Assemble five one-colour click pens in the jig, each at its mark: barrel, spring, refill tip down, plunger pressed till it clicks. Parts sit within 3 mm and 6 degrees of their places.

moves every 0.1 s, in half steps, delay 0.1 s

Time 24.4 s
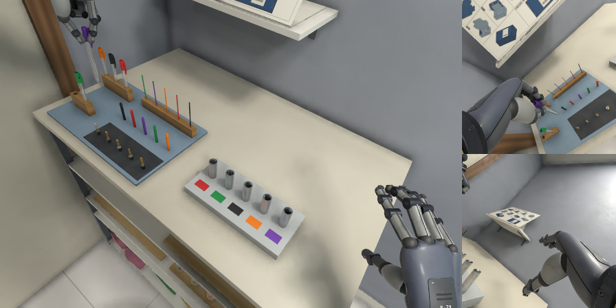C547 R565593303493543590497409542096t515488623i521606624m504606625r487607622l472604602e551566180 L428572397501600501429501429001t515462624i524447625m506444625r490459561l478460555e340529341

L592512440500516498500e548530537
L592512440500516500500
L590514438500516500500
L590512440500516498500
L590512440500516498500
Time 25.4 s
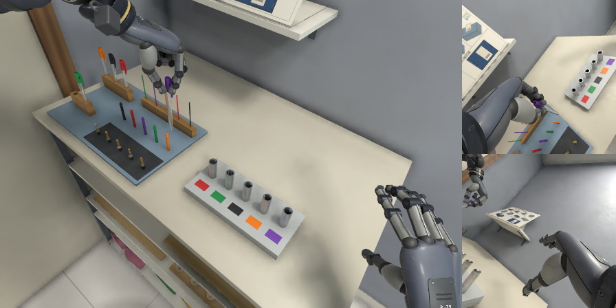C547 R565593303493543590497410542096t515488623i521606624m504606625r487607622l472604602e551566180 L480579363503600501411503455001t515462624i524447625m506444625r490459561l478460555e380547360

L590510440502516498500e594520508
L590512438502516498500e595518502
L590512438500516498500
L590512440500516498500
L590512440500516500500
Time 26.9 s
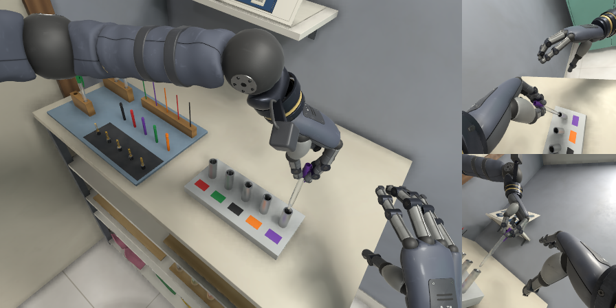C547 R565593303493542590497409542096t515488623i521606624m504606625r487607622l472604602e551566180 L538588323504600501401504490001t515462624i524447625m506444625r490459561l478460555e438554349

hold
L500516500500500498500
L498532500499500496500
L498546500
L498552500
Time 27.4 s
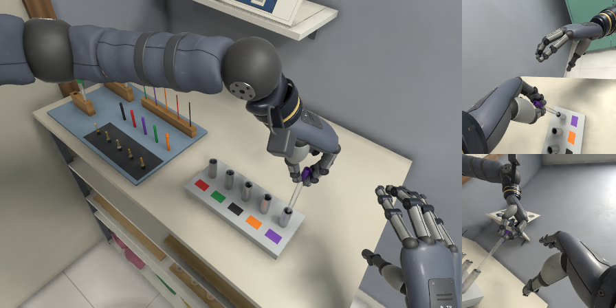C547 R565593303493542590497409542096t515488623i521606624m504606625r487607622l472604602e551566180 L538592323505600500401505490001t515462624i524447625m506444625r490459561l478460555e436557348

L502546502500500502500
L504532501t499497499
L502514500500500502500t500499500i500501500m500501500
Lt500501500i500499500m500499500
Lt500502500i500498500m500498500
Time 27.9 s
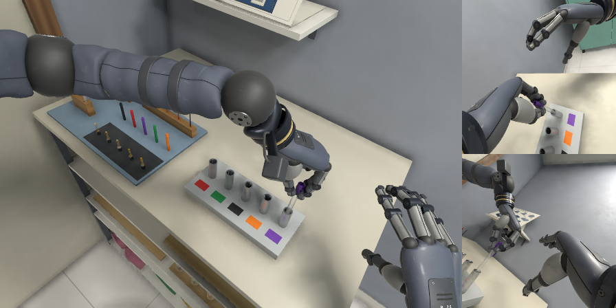C547 R565593303493542590497409542096t515488623i521606624m504606625r487607622l472604602e551566180 L539601324504600500401504489002t515462624i524447625m506444626r490459561l478460555e436560347

Lt500503500i500496500m500496500
Lt500504500i500495500m500495500
Lt500507500i500491500m500493500r500500502l500500502
Lt500506500i500492500r500501503l500501503
L500500500r500501503
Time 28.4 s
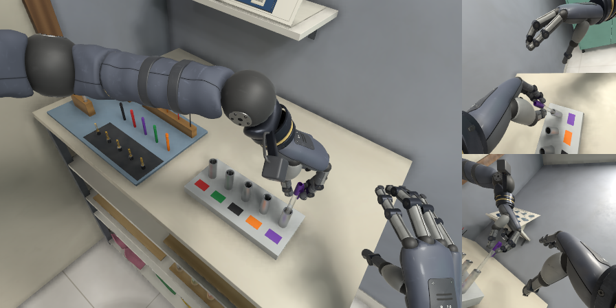C547 R565593303493542590497409542096t515488623i521606624m504606625r487607622l472604602e551566180 L539601324504600500401504490013t515467624i524440625m506438626r490459561l478460556e436560347

Lr500500502
Lr500500502l501500501
Ll501500501
hold
Lm501500500
hold
L500498500
L500486500
L498470502
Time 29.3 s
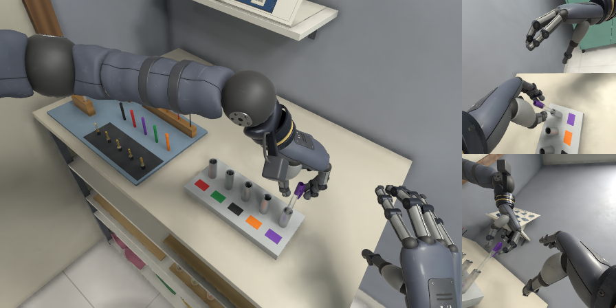C547 R565593303493542590497409542096t515488623i521606624m504606625r487607622l472604602e551566180 L539601324504600500401504490021t515471624i524435625m507435626r490460566l479461559e436560347

L491456509
L479452521498496500500
L454470543498490502500
L430492563500486502500e433492536
L420502574500486500500e416496537
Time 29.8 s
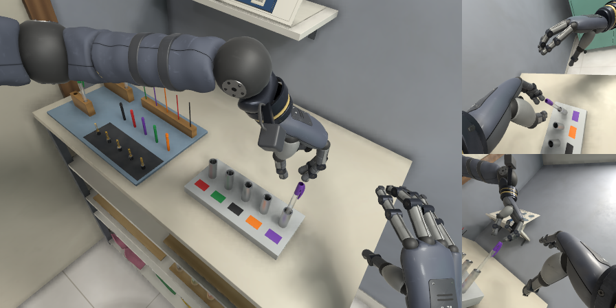C547 R565593303493542590497409542096t515488623i521606624m504606625r487607622l472604602e551566180 L534592328503600500401503486021t515471624i524435625m507435626r490460566l479461559e432557351

L420502576500486500500e415498529
L422504574498484502500e416498522
L422504572498484502500e418494518
L424504574500486500500e417492514
L422502574500486500500
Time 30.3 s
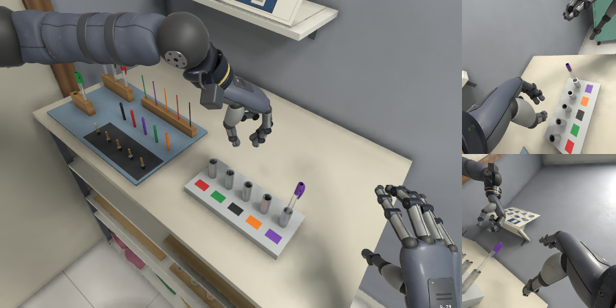C547 R565593303493542590497409542096t515488623i521606624m504606625r487607622l472604602e551566180 L513592348503600500404503472021t515471624i524435625m507435626r490460566l479461559e410556358

L420504574500484502500
L422502574500484502500
L422504574498486502500
L422504574498486502500
L422504574500484500500
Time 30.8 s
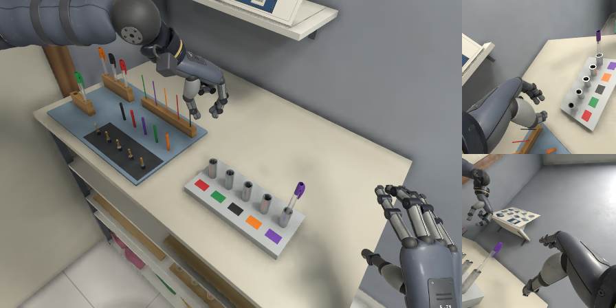C547 R565593303493542590497409542096t515488623i521606624m504606625r487607622l472604602e551566180 L492593368502600500409502459021t515471624i524435625m507435626r490460566l479461559e388553360

L422502574500484500500e432478492
L422504574500484502500e442476492
L422502574500484502500e446478490
L422504572500486500500
L422504574500486500500
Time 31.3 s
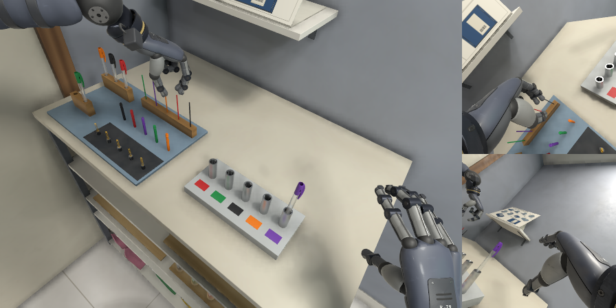C547 R565593303493543590497409542096t515488623i521606624m504606625r487607622l472604602e551566180 L471594388501600500416501446021t515471624i524435625m507435626r490460566l479461559e371548357

L422502574500484502500
L422502574500484502500
L422504574500484500500
L422504574500486500500
L422502574500486502500
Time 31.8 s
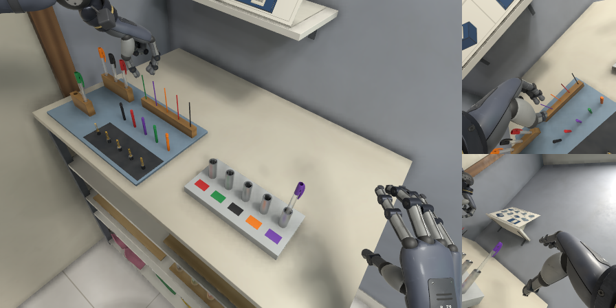C547 R565593303493542590497409542096t515488623i521606624m504606625r487607622l472604602e551566180 L448595411501600500425501434021t515471624i524435625m507435626r490460566l479461559e360543353

L422502574500484502500
L424504572500484500500e494486501
L422504572500484500500e496488501
L422502574500484502500
L424504572500486502500
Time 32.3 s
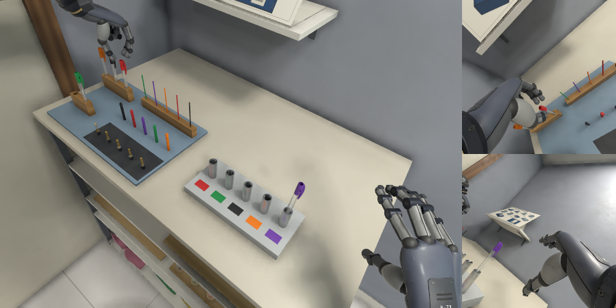C547 R565593303493542590497409542096t515488623i521606624m504606625r487607622l472604602e551566180 L429596428501600500434500425021t515471624i524435625m507435626r490460566l479461559e358541353

L429502567500486502500
L438502560500488502500
L456502543500492500500
L472500528502494500500
L486500512
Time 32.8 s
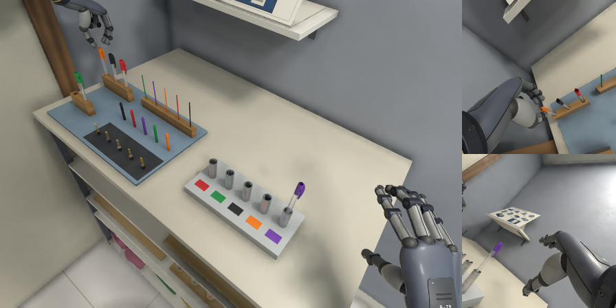C547 R565593303493543590497409542096t515488623i521606624m504606625r487607622l472604602e551566180 L412597445500600499443499418021t515471624i524435625m507435626r490460566l479461559e363542355

hold
L500500500
hold
hold
L501508496
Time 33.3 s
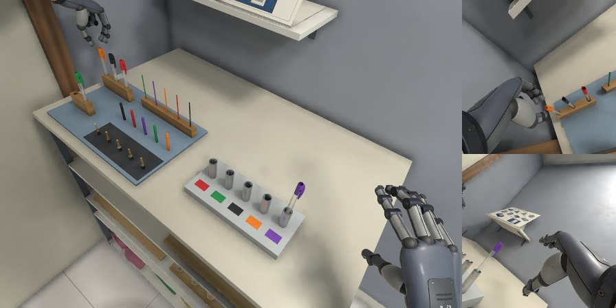C547 R565593303493543590497409542096t515488623i521606624m504606625r487607622l472604602e551566180 L410597447500600500444500417021t515471624i524435625m507435626r490460566l479461559e364543356

L501520494500498500500
L501536494
L502544498
L500540500
L500530500
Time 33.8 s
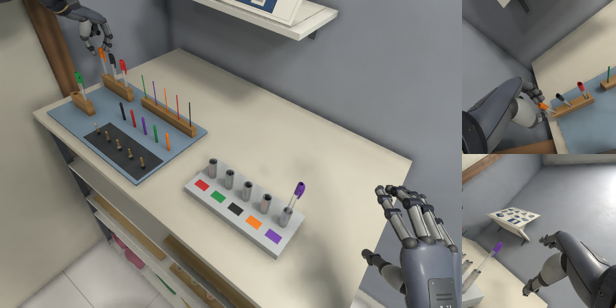C547 R565593303493543590497409542096t515488623i521606624m504606625r487607622l472604602e551566180 L411605446500600500445500417021t515471624i524435625m507435626r490460566l479461559e364546355

hold
L500504498
hold
Lt500495500i500505500m500506500
hold
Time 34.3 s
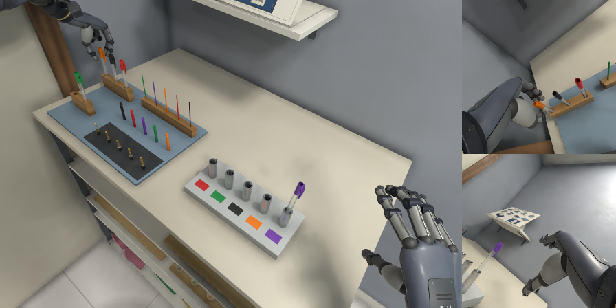C547 R565593303493542590497409542096t515488623i521606624m504606625r487607622l472604602e551566180 L410607446500600500445500417021t515471624i524435625m507435626r490460566l479461559e365547355

Lt500495500i499505500m500506500
Lt500495500i499505500m500506500
Lt500496500i500505500m500506500
Lt500495500i500505500m500506499
Lt500499500i500506500m500503499
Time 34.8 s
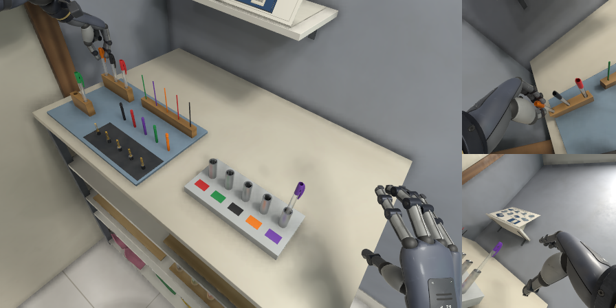C547 R565593303493542590497409542096t515488623i521606624m504606625r487607622l472604602e551566180 L410607446500600500445500417004t515464625i524444626m507446626r490460566l479461559e365547355

Li500506500m499501500
Lt501494498i499502499m499503499
Lt501493498i499500499r500499498l500500498
Lt501492498i499501499m500505498r500500497
Ll500500497
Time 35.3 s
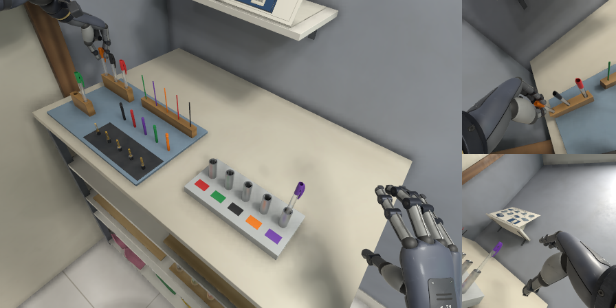C547 R565593303493542590497409542096t515488623i521606624m504606625r487607622l472604602e551566180 L410607446500600500445500417002t515463624i524445626m506447626r490459564l479461558e365547355

Li499504499m500503499r500500497
hold
hold
L500484500
L500466500
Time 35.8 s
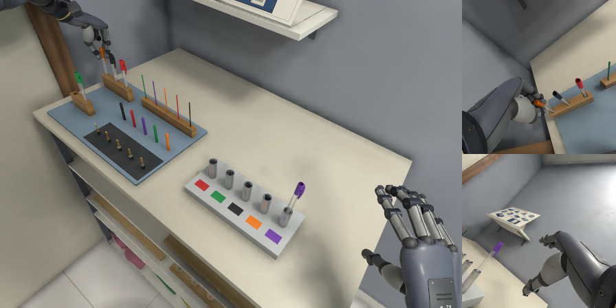C547 R565593303493542590497409542096t515488623i521606624m504606625r487607622l472604602e551566180 L410607446500600500445500417000t515461624i524444627m506449625r490460561l479461556e365547355

L500438500t499496499i499505498m500500501r499499499l500499499
L502416498
L507400493500502500500
L514392486500504500500e486460502
L521390481500504500500e488458502
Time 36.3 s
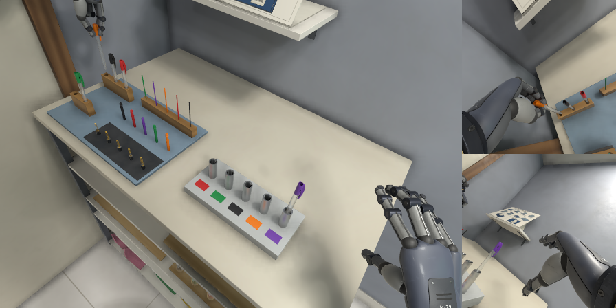C547 R565593303493542590497409542096t515488623i521606624m504606625r487607622l472604602e551566180 L411587445500600500444500417000t514462624i524445626m506449626r490459560l478460555e361541355

L526398474500506500500
L548438453500512500500
L569478433500516498500
L582500423498516498500
L582502423500516498500
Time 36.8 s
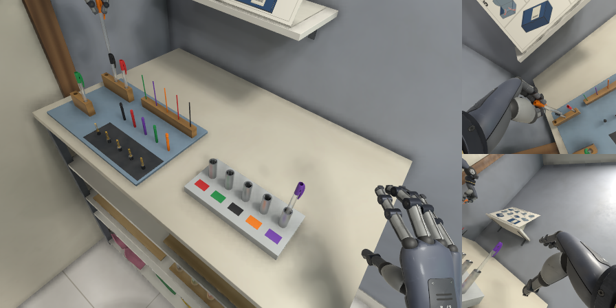C547 R565593303493542590497409542096t515488623i521606624m504606625r487607622l472604602e551566180 L426570430500600500435500424000t514462624i524445626m506449626r490459560l478460555e358534354

L581508421500518500500
L581512421500518500500t502495499m500501499
L582514423500518498500
L582514423500518498500e520508509
L581514421500518498500e522504511
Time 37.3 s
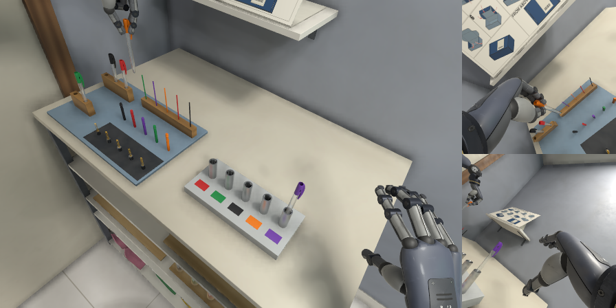C547 R565593303493542590497409542096t515488623i521606624m504606625r487607622l472604602e551566180 L446572412501600501425501434000t515461625i524445626m506449626r490459560l478460555e359536354

L581514421500518498500e530510514
L581514421498516500500
L580514424500516500500
L580514424500518498500
L579516422500518498500
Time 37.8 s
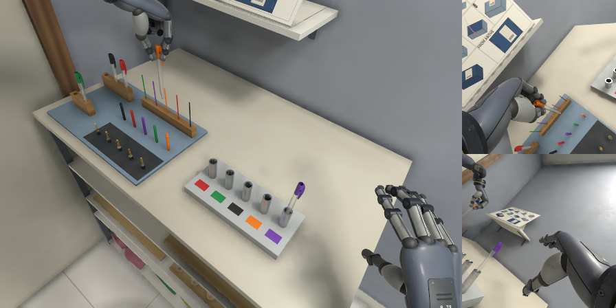C547 R565593303493543590497409542096t515488623i521606624m504606625r487607622l472604602e551566180 L470577389502600501414502448000t515461625i524445626m506449626r490459560l478460555e370541359

L581514421500518498500
L582512423500518498500
L582514423500516500500e569514512
L581514421500516500500
L579512422500518498500t500496498i499505498
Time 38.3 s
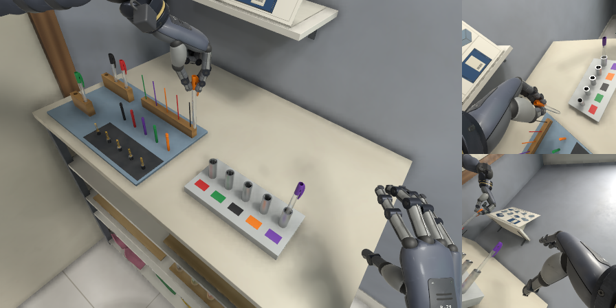C547 R565593303493543590497409542096t515488623i521606624m504606625r487607622l472604602e551566180 L491580367502600500407502463000t515461625i524445626m506449626r490459560l478460555e388546362

L580514424502518498500
L580514424502516500500
L581514421500516500500
L581514421500518498500
L580514424500518498500e583508484
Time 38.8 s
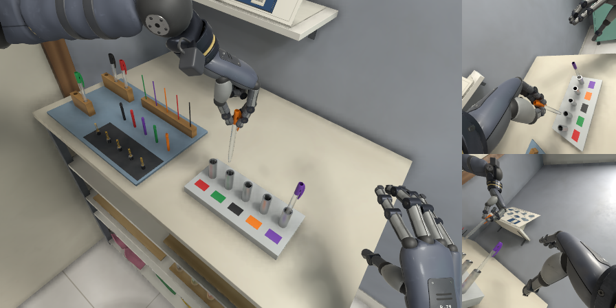C547 R565593303493543590497410542096t515488623i521606624m504606625r487607622l472604602e551566180 L511584349503600500403503476000t514462624i524445626m506449626r490459560l478460555e406550361

L572512429500516498500
L564510438502514498500
L546510455502510498500
L530508471500506498500
L512506486
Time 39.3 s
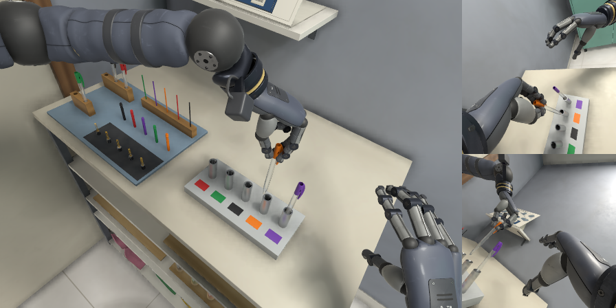C547 R565593303493542590497409542096t515488623i521606624m504606625r487607622l472604602e551566180 L528587333504600501401504489000t514462624i524445626m506449626r490459560l478460555e425553356

L502502498
hold
hold
L500504500504500499500
L500510500508500497500
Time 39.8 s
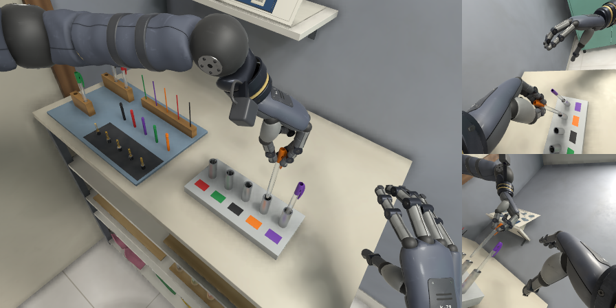C547 R565593303493542590497409542096t515488623i521606624m504606625r487607622l472604602e551566180 L529588332505600501401505489000t514462624i524445626m506449626r490459560l478460555e427553355

L498524500509500495500
L496538503508500497500
L498546500504500497500
L500544502
L502536500500500502500
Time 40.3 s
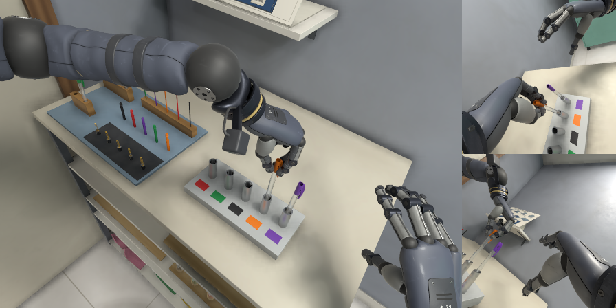C547 R565593303493542590497409542096t515488623i521606624m504606625r487607622l472604602e551566180 L528596332508600506401508490000t514462624i524445626m506449626r490459560l478460555e425557354

L502524502501500504500t501497499i499503499
L502512500t500499500i500501500
Lt500501500i500499500m500499500
Lt500502500i500498500m500497500
Lt500503500i500497500m500496500
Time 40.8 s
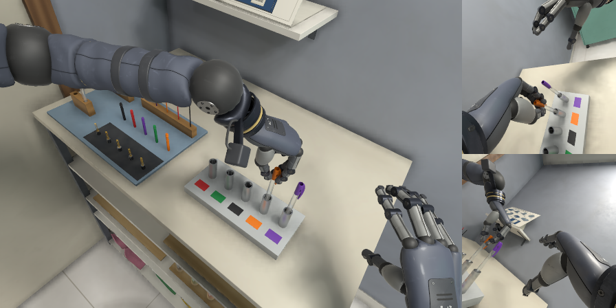C547 R565593303493542590497409542096t515488623i521606624m504606625r487607622l472604602e551566180 L529601332506600506401506490001t514463624i525444626m506449625r490459560l478460555e425560352

Lt500504500i500496500m500495500
Lt500509500i499491499m500487500r500500502l500500502
Lt501506500i499493500m500489500r500502503l501501503
Lm500493500r500502503
Li500499500r500501503l501501502
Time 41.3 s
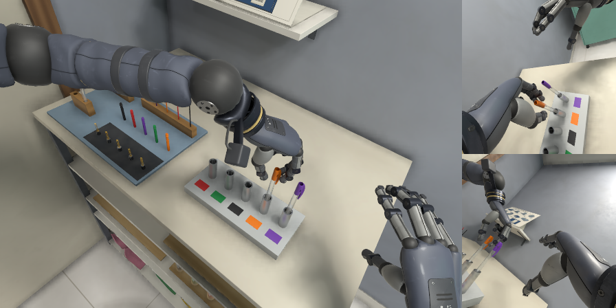C547 R565593303493542590497409542096t515488623i521606624m504606625r487607622l472604602e551566180 L529601332506600506401506490021t515471624i524435626m506435625r490460563l479461557e425560352

Ll500500502
hold
Lr500499501
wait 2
L500484500
L498468502e503478510
L488456512500498500500
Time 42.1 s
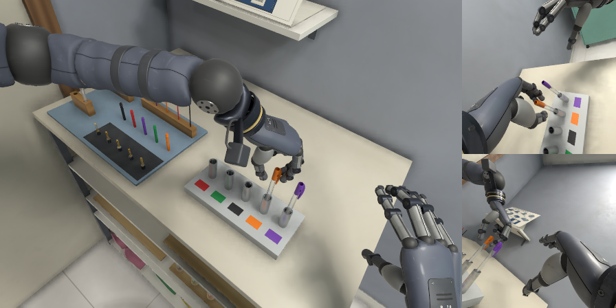C547 R565593303493542590497409542096t515488623i521606624m504606625r487607622l472604602e551566180 L529600332506600506401506490022t515471624i524435625m506435625r490460566l478461559e426559353

L470456529500494500500
L447472552498488500500
L428492571498482500500
L417504579498480500500
L417504579498482502500e412488517
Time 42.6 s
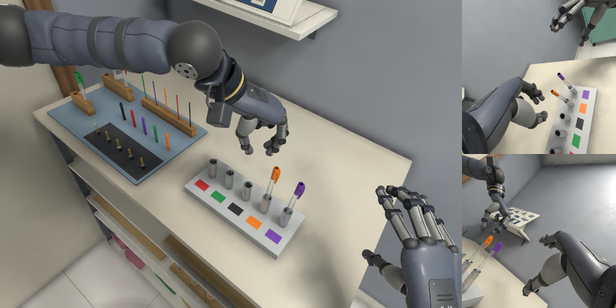C547 R565593303493542590497409542096t515488623i521606624m504606625r487607622l472604602e551566180 L519591342505600506402506481022t515471624i524435625m506435625r490460566l478461559e415555358

L419504579496482503500
L421504578498482500500
L418506577498482500500
L419504579498482502500
L419504579498480502500
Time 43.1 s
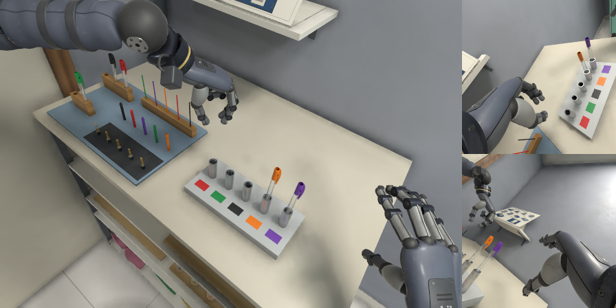C547 R565593303493542590497409542096t515488623i521606624m504606625r487607622l472604602e551566180 L497593364504600505407506465022t515471624i524435625m506435625r490460566l478461559e392552360

L421502578498480500500e430476494
L419504579498482500500
L419504579498482500500
L419504579498482502500
L419504579498482502500
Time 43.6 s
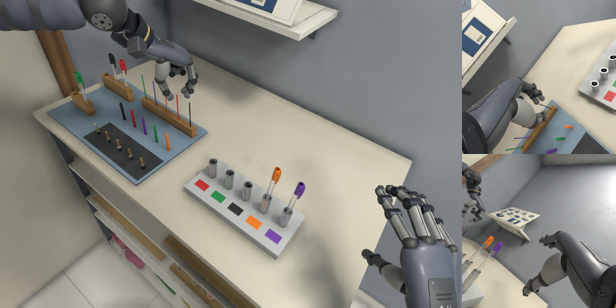C547 R565593303493542590497409542096t515488623i521606624m504606625r487607622l472604602e551566180 L475594385503600504414504449022t515471624i524435625m506435625r490460566l478461559e373547358

L419504581498480500500
L419504579498480500500
L419504579500482500500
L419504579500482502500
L419504579498482502500e481486493
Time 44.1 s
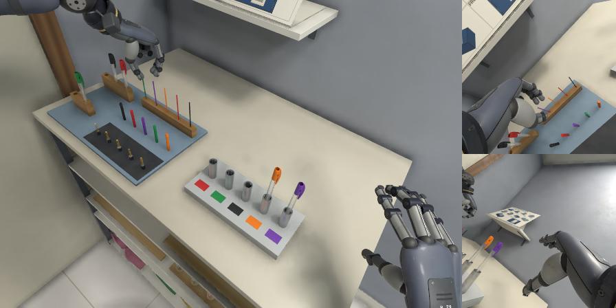C547 R565593303493542590497409542096t515488623i521606624m504606625r487607622l472604602e551566180 L451595408501600502425502434022t515471624i524435625m506435625r490460566l478461559e361543354

L421502578498480500500e485482496
L421502578498480500500e492490497
L420504576498482502500e498500498
L424504572498484502500e502502500
L433504564500484500500e507500505
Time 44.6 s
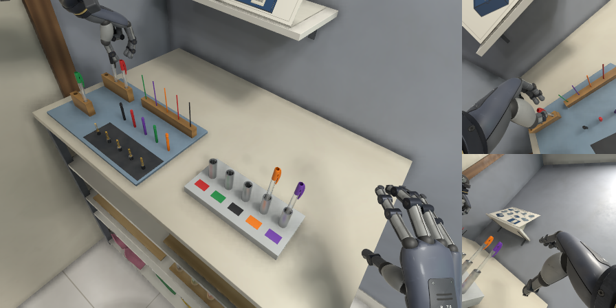C547 R565593303493542590497409542096t515488623i521606624m504606625r487607622l472604602e551566180 L432596427500600500437500423022t515471624i524435625m506435625r490460566l478461559e359541353

L452502547500488500500
L470502531500492502500
L486500516
hold
hold
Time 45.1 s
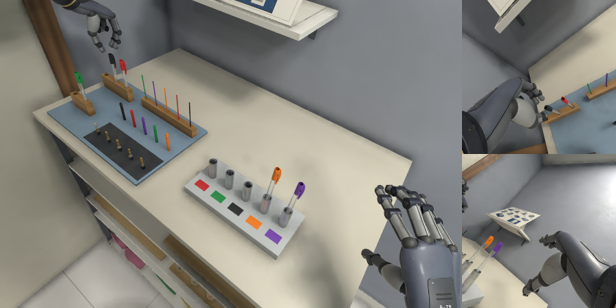C547 R565593303493543590497409542096t515488623i521606624m504606625r487607622l472604602e551566180 L420596439500600499444499417022t515471624i524435625m506435625r490460566l478461559e361541354

hold
L499510496500500498500
L501522496
L501536496
L502544498502500500500
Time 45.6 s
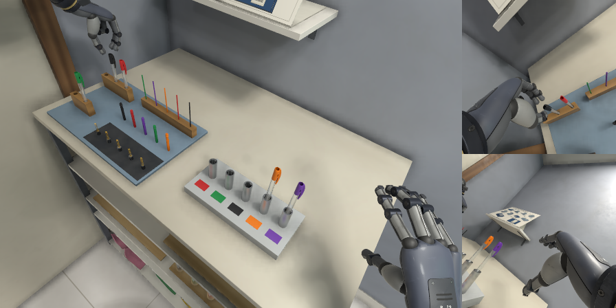C547 R565593303493542590497409542096t515488623i521606624m504606625r487607622l472604602e551566180 L420598438500600500444500417022t515471624i524435625m506435625r490460566l478461559e360542354

L500540500
L500530500
L500516498
hold
hold
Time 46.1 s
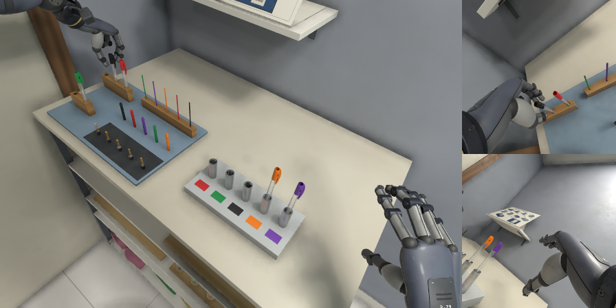C547 R565593303493543590497409542096t515488623i521606624m504606625r487607622l472604602e551566180 L420607438501600500444501417022t515471624i524435625m506435625r490460566l478461559e361545354

L500498500t500496500i500504500m500504500
Lt500495500i500505500m500505500
Li500505500m500505500
Lt500496500i500505500m500505500
Lt500496500i500505500m500505500
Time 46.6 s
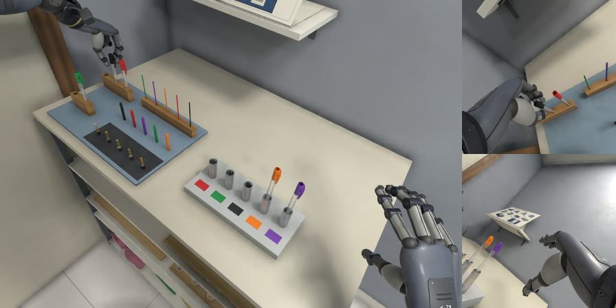C547 R565593303493543590497409542096t515488623i521606624m504606625r487607622l472604602e551566180 L420607438501600500444501417010t515466624i524441625m506441626r490460566l478461559e361545354

Lt500496500i500505500m500505500
Lt500496500i500506500m500505500
Lt500496500i500506500m500506500
Lt500497499i499502499m500501499
Lt500495498r500500498l501500498
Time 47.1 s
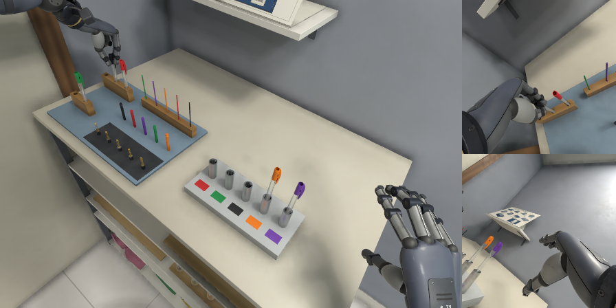C547 R565593303493542590497409542096t515488623i521606624m504606625r487607622l472604602e551566180 L420607438501600500444501417002t515464625i525447626m506447626r490460566l478461559e361545354

Lr500500497
Lt500496499m500501499r500500497l501500497
Lt500498499m500502499r500499497
hold
Ll500499499
L500498500
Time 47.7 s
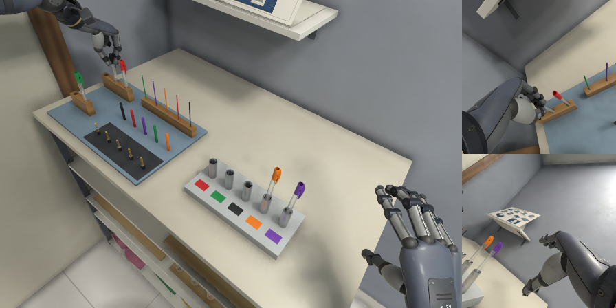C547 R565593303493542590497409542096t515488623i521606624m504606625r487607622l472604602e551566180 L420607438501600500444501417003t515463624i524445626m506445625r490459561l479461556e361545354

L500484500
L500466500
L500440500
L500418500
L507400493500502500500
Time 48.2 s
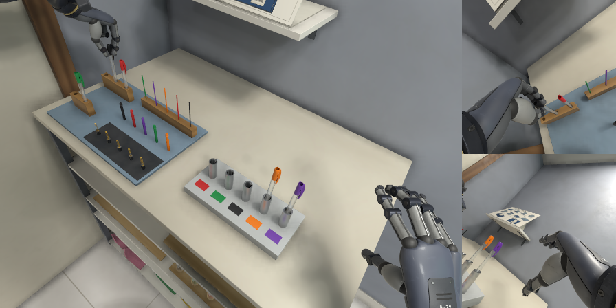C547 R565593303493543590497409542096t515488623i521606624m504606625r487607622l472604602e551566180 L420598438501600500444501417003t515463624i524445626m506445625r490459561l479460555e360543354

L516392486500504500500
L521390481500504500500e494464503
L526398474498506500500
L548438453498512500500
L569480433500518500500
